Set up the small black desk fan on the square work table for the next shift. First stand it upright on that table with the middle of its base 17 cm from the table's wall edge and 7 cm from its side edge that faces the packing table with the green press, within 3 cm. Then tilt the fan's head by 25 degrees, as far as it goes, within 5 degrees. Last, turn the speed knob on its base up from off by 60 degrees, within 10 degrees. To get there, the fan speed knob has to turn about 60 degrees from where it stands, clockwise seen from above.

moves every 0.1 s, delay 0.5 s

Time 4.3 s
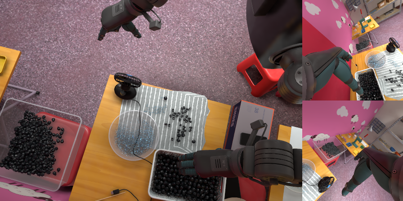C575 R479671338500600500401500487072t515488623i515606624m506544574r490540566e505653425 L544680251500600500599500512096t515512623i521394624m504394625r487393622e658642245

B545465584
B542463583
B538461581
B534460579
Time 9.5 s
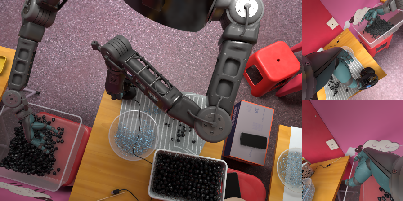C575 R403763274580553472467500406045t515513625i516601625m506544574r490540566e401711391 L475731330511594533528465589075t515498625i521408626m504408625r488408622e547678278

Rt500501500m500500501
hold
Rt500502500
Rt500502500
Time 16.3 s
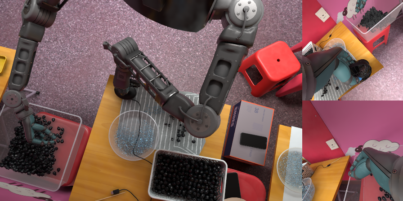C575 R404763274580553472467500406000t515538624i516556625m506544574r490540566e401711391 L480751338512594532532466588047t515484625i521423626m504423626r488422622e546688281

Lt502467490i499517495m500507497r500505499
Lt502464488i499520494m500509497r500506498
Li500522494m500511497
Li500522494
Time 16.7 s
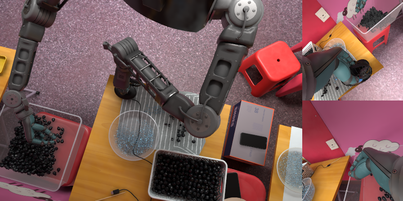C575 R404763274580553472467500406000t515538624i516556625m506544574r490540566e401711391 L480751338512594532532466588040t515483625i521428626m504428626r488428622e546688281

hold
hold
L498486501e496491498
L495472501e493486497
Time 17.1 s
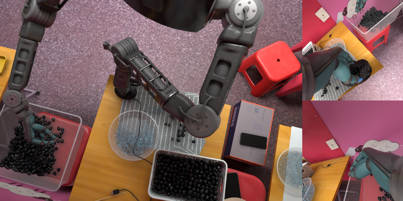C575 R404763274580553472467500406000t515538624i516556625m506544574r490540566e401711391 L480752338512594532532466588037t516479624i520427625m504427625r487428622e546688281

L491462499e491484498
L489457495500499500500e492483498
L486461483500498500500e498481495
L483471470500497500500e504483494
R500500499 L482483458500497500500t500465488e510487493
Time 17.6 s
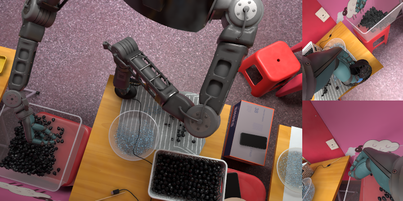C575 R404763274580553472467500406000t515538624i516556625m506544574r490540566e401711391 L479748339512594532532466588037t516479624i521427625m504428625r487429622e545685281

L482493452500496500500e511490494
L482500449500495500500e511494495
L482501450500496500500e509495496
L482501449499496500500e505494497
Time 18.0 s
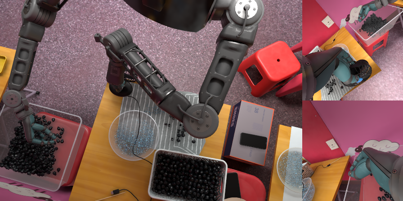C575 R404763274580553472467500406000t515538624i516556625m506544574r490540566e401711391 L474732334511594533530466589037t516479624i521427625m504428625r487429622e544678279

L482501449499495501500e501497499
L482500450500495501500e498497500
L482501450500496500500e495496501
L482500450499496500500e492496502
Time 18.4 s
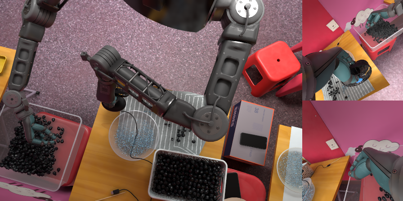C575 R404763274580553472467500406000t515538624i516556625m506544574r490540566e401711391 L467730316509594533525465590037t516479624i521427625m504428625r487428622e548675277

L482500450499495501500e489497503
L482500450499495501500e486496504
L482501450499496500500t499465488r501506498e482497507
L484504452499496500500e480500509
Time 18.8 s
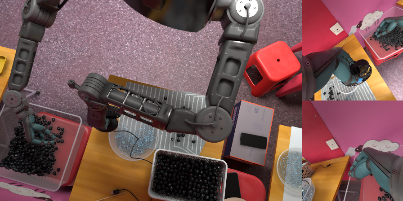C575 R404763274580553472467500406000t515538624i516556625m506544574r490540566e401711391 L459730294507594534519465592037t516479624i521427625m504428625r487428622e549674276

L486509457500496501500e480500509
L492518466499497501500
L499526477499498500500
L505532488
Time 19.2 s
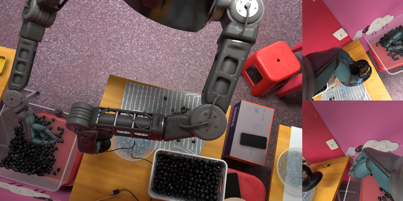C575 R404763274580553472467500406000t515538624i516556625m506544574r490540566e401711391 L452731272505594534513465593037t516479624i521427625m504428625r487428622e544672278

L507533495
L505525498
L503517499
L500511500
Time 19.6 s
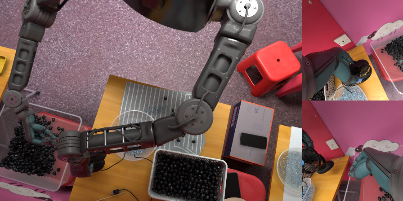C575 R403763274580553472467500406000t515538624i516556625m506544574r490540566e401712391 L446735254503594535508465593037t515479624i521428625m504428625r487428622e536673282

L500508500
L500504500
hold
hold
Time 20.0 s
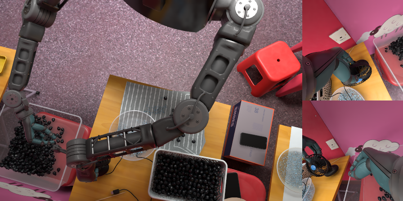C575 R404763274580553472467500406000t515538624i516556625m506544574r490540566e401711391 L448749250503594535507465593037t515479624i521428625m504428625r487428621e535679283

L500500500t500473493i500516496m501508498r501504499
Lt500491498i500506499m500503499r500501500
Lt500501500i500499500m500499500r500499500
Lt500503500i500497500m500497500r500497500
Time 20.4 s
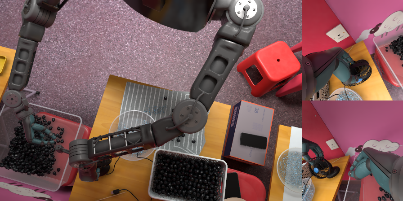C575 R404763274580553472467500406000t515538624i516556625m506544574r490540566e401711391 L449753250503594534507465594037t515479624i521428625m504428625r487428621e535681284

L500500500t500504500i500495500m500495500r500495500
Lt500516500i500483500m500485500r500485500
Lt500517500i500478499m500482500r500483500
Lt500511499i500487499m500488499r500488500
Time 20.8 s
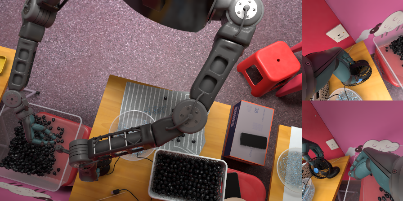C575 R404763274580553472467500406000t515538624i516556625m506544574r490540566e401711391 L449753250503594534507466594039t515481624i521427625m504427625r487427622e535681284

Lt500504500i500498500m500496500
Li500503500
hold
Lt500499500
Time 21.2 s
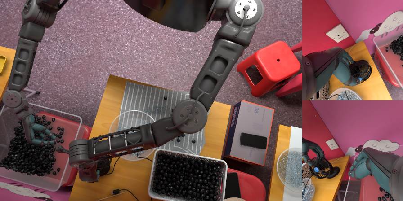C575 R404763274580553472467500406000t515538624i516556625m506544574r490540566e401711391 L449753250503594534507466594062t515492625i521414626m504416626r487416622e535681284

L500499499
L500489496
L501479491499500501500
L509474485498500505500e522488487
L519476482496501510500e542491480
L529486482495502513500e555496479
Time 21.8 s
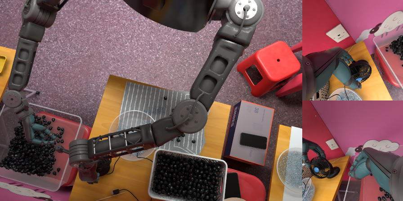C575 R404763274580553472467500406000t515538624i516556625m506544574r490540566e401711391 L449753250503594534507466594076t515498625i521408625m504408626r487408622e535681284

L534495484494502515500
L534500486493502516500
L532503487493502517500
L527507488494502517500
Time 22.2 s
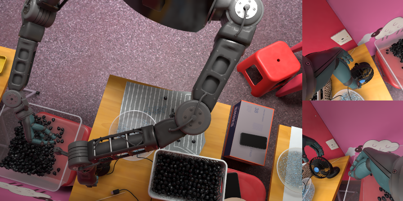C575 R403763274580553472467500406000t515538624i516556625m506544574r490540566e401711391 L450745247500594533508467594075t515498625i521408625m504408626r487408622e539678281

R501500499 L520510489494502516500
R509504495499499499500 L508516492493502516500
R518507490499498497500 L497523495493502516500
R526510486499498496500 L487530497494502516500
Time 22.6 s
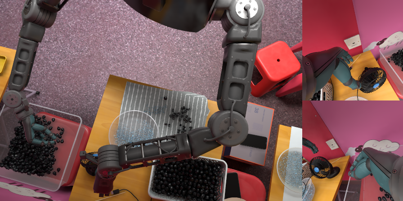C575 R404763274580553472467500406000t515538624i516556625m506544574r490540566e401711391 L464742239477595523518481597075t515498625i521408625m504408626r487408622e570679274

R531512484499498496500 L480534498494502516500
R532513483498498495500 L476534501494502513500
R531512483498498495500 L476533502496501509500
R526510486499499496500 L478529502498500506500e476524513
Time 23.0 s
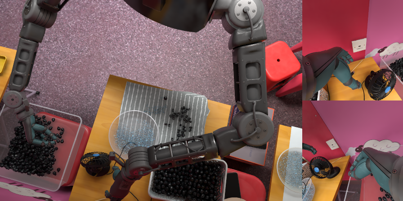C575 R405764273580553472467500406000t515538624i516556625m506544574r490540566e402712390 L470745235458589515523494597075t515498625i521408625m504408626r487408622e582684276

R519507489499499498500 L481525502499500503500
R510504494 L483521502499500501500
L486517502
L492510502
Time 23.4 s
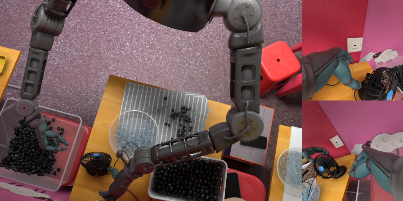C575 R418768266585546474470500405000t515538624i516556625m506544574r490540566e409716382 L462758234440579510527508596075t515498625i521408625m504408626r487408622e579698282

hold
R500500500500500499500
hold
hold
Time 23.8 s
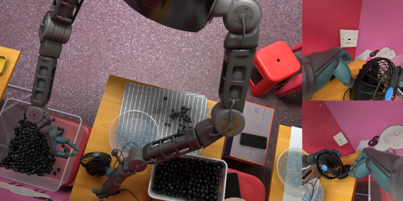C575 R427771262587543475472500404000t515538624i516556625m506544574r490540566e415718377 L453769235436576509527512596075t515498625i521408625m504408626r487408622e569706287

hold
L499500500
L497502500500503501500
L494504500499505501500
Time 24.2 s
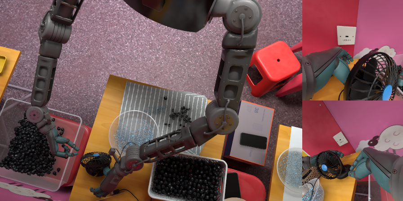C575 R427772262587542474472500404000t515538624i516556625m506544574r490540566e415718376 L451772235436576508527512596075t515498625i521408625m504408626r487408622e567708288

L497511499499504500500
L501519500
L504522501
L505526503
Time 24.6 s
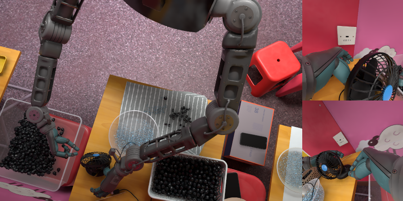C575 R426771262587542474472500404000t515538624i516556625m506544574r490540566e415718376 L451772235436576508526512596075t515498625i521408625m504408626r487408622e567708288

L502527506t490498500
L499527508t488497501
L494524510t480496502
L492521511t474495502
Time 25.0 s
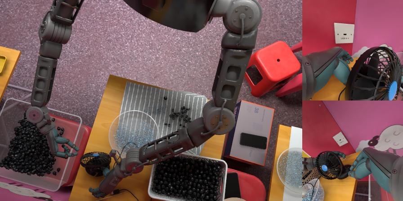C575 R426771262587542474472500404000t515538624i516556625m506544574r490540566e415718376 L450775234435575511531513594076t519499624i521408625m504408626r487408622e563707288

L493519511t468494503
Lt464492502
Lt460491502
Lt458490501
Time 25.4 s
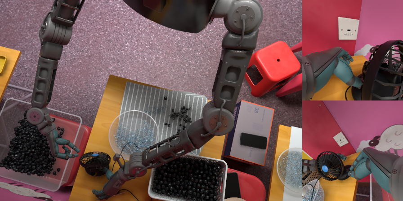C575 R427771261587542474472500404000t515538624i516556625m506544574r490540566e416718376 L453779233435574514531509594079t538502622i521408625m504408626r487408622e562707288

R501502505 Lt458489501
R507508505501502501500 L496521511t457488501
R515515505501503501500e504506506 L497523511t459487501
R522517505500503500500e507508506 Lt460486501
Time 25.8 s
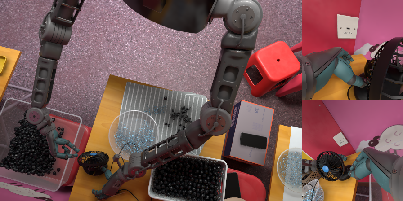C575 R427771261587542474472500404000t515538624i516556625m506544574r490540566e416718376 L451780233435574515532509594080t542503621i521408625m504408626r487408622e561707288

R524514503500502500500 Lt460484501
R525508501 L498525512t460483501
R523503499 L498526512t460482501
R516498500
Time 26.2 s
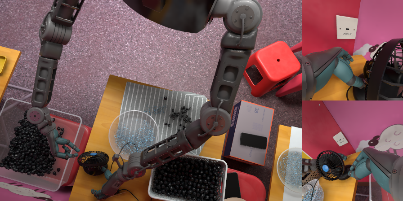C575 R429773261586543473470500405000t515538624i516556625m506544574r490540566e416720378 L451780232435574515532510594082t539504622i521408625m504408626r487408622e560706288

R508495502 Lt461480501
R502492503 Lt461479501
R501490503 L498528513t461478501
R501488502 Lt461477501
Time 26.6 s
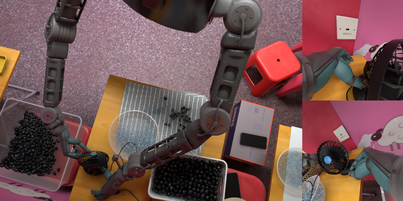C575 R438778261586543471468500405000t515538624i516556625m506544574r490540566e419722379 L451780232434574515532510594082t539505622i521408625m504408626r487408622e560707288

R500488501 Lt462476501
R500488500i500497500 Lt462475501
R501487500 L498529513t462474501
R501487500 L498530513t462473501
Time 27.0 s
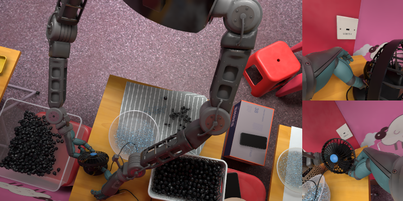C575 R442776260585543471468500405000t515538624i516558626m506544574r490540566e418723380 L451780232434574515532510594082t539505622i521408625m504408626r487408622e560707288

R501488500499500500500 Lt463472501
Ri501498499 Lt463471501
L499531513t463470500
Ri500499499 Lt463469500
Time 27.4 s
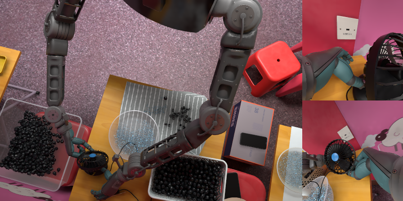C575 R442773261586543471468501405000t515538624i516557626m506544574r490540566e417722382 L451780232434574515532510594082t539505622i521408625m504408626r487408622e560707288

Lt463468500
L499532514t464468500
Lt464467500
R500498500
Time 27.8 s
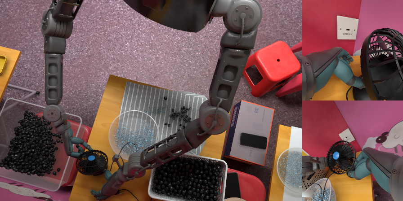C575 R442769261586543471467500405000t515538624i516555626m506544574r490540566e415721383 L451780232434573515532510594082t539505622i521408625m504408626r487408622e560707288

R495503500500500501500 Lt464466499
R488508499501500503500 Lt464466499
R478509499502500507500 L499532513t464467499
R472507498503500510500i500501500
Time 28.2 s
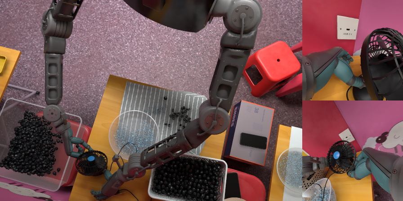C575 R442769261586543471467500406000t515538624i516556625m506544574r490540566e415721383 L451780232433573515532510594081t539504622i521408625m504408626r487408622e559707288

R473506494504501511500 L499532512
R479504488505501511500e492484483
R486503485504502510500e495484481
R491503485503502509500e499488482 Lt463477499
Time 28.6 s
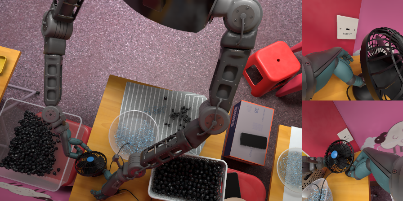C575 R439771260584545471467500405000t515538624i516555625m506544574r490540566e415721382 L450780232433573515532510594077t539500622i521408625m504408626r487408622e559707289

R496503493 Lt462480499
R498501500501501502500 Lt460482500
L500528510t459485500
L499526509t458488501
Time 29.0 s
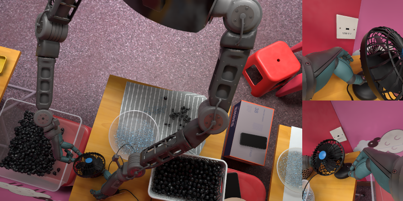C575 R428774254575561473466500406000t515538624i516556625m506544574r490540566e412714374 L450780233433572515532510594069t541492622i521408625m504408626r487408622e559707289

L499524508t457491501r498503500
L499523508t457494501r498504500
L499522507t457496501r497505500
Lt456498501
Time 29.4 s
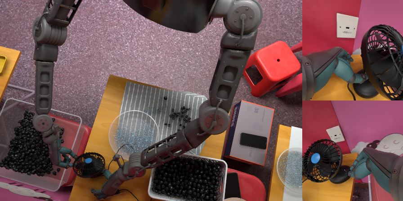C575 R427774251571565473464500407000t515538624i516556625m506544574r490540566e412712372 L451781234433572516533509594065t543488622i521408625m504408626r489405621e560708289

L499522508t456500501r498504501
Lt456501501
Lt456503500
Lt456504500
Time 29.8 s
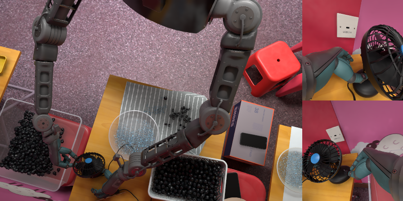C575 R427774251571565473464500407000t515538624i516556625m506544574r490540566e412712372 L451781234433572516532509594065t543488622i521408625m504408626r489406621e560708289

Lt455505500
R501503506 Lt455506499
R501504508 Lt455508499r499500500
R502504510 Lt455509498
R502504510 Lt455510498r499498500
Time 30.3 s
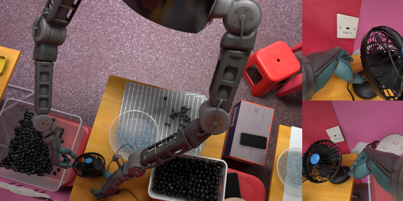C575 R427774251571565472464500407000t515538624i516556625m506544574r490540566e412712372 L450780233433572515531509595068t541491622i521408625m504408626r487409622e560708289

Lt455511498
Lt455512498r500497500
Lt455512498
Lt454512498r500498500
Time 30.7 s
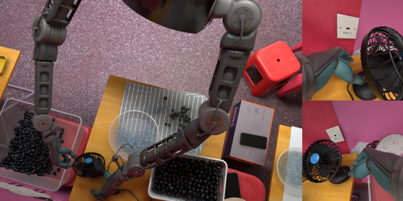C575 R427774251571565472464500407000t515538624i516556625m506544574r490540566e412713372 L450780233433572515531509595070t541493623i521408625m504408626r487410622e560708289

R503504506501498500500
R506507502501495500500 Lt457501498
R508506498500494499500 Lt462491499
R506504499 L501522507t463486500r497504501
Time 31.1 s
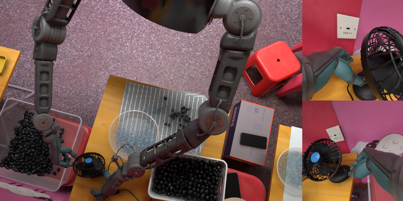C575 R427775252571565472464500407000t515538624i516556625m506544574r490540566e411713373 L450780232433573515531509595074t540497622i521408625m504408626r487408622e560708289

Lt464482500r497505501
Lt465479501r497506501
Lt466477501r497507501
Lt466474501r497508501
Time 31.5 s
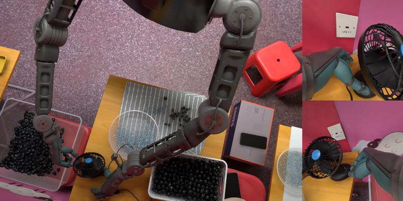C575 R428776252573565476469500405000t515538624i516556625m506544574r490540566e413713371 L450781234434574515531508595093t531516621i521408625m504408626r489404621e560708289

Lt467471500r497508501
Lt468469500r498509501
Lt468470499r498509501
R500500501 L502524506t468474498r498509501
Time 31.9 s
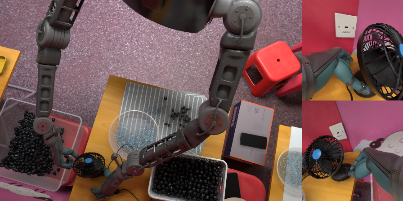C575 R429777251573564477470500405000t515538624i516556625m506544574r490540566e416713368 L450781234435575515532509594092t532515621i521408625m504408626r488404621e560707289

R500500501 Lt469475498r497511502
L501522506
R500501502 Lr497513501
Lt469485498
